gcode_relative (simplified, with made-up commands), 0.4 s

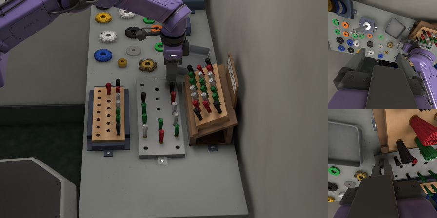R 574 -27 52, 0 -1 -100, -6 -100 1, 13. L 603 159 338, 0 0 -100, 0 -100 0, 94. Base. Camera 377 -1230 1082, 11 71 -69, 99 -12 3

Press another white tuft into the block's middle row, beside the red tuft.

T1 G91 G1 X-1.1 Y-0.5 Z10.9 A0.0 B0.0 C0.0 S0.0
